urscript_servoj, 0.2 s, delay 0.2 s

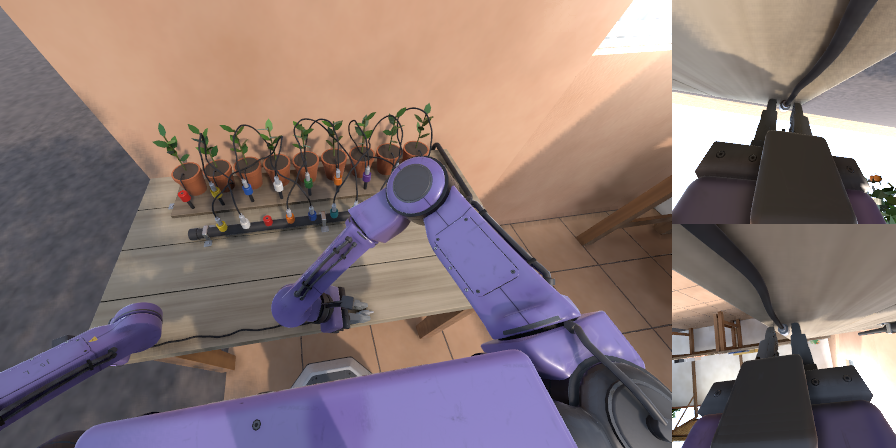R joints 96 -8 49 105 -37 -116 57, 279 -103 19, -3 -77 -64, 100 -3 -1, 22. L joints 112 95 25 129 -115 -120 3, 285 519 18, 0 77 -64, -100 0 0, 22. Torso joints 773. Base. Camera 121 -11 658, 57 -9 -82, -15 -99 0
servoj([1.6780, -0.1456, 0.8531, 1.8310, -0.6544, -2.0325, 0.9916]) # right
rq_move(195) # right
servoj([1.9522, 1.6564, 0.4289, 2.2491, -2.0109, -2.0936, 0.0443]) # left
rq_move(195) # left
set_torso([0.773])
set_base([0.000, 0.000, 0.0000])

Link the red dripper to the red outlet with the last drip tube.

rq_move(255) # right
servoj([1.9511, 1.6488, 0.4249, 2.2489, -2.0083, -2.0924, 0.0525]) # left
rq_move(255) # left
set_base([0.000, 0.000, -0.0004])
